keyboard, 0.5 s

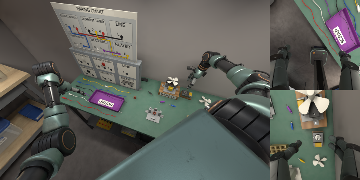R 423 610 542, -15 99 0, 41 6 91, 73, tips 0 -46 146, 12 45 146, -12 45 147. L -390 543 350, 0 100 0, 86 0 51, 126, tips 0 75 145, 12 -74 147, -12 -74 147. Base. Camera 1621, 0 79 61, 100 0 0

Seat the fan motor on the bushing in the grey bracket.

R> d39 f30 s11 q1 l7
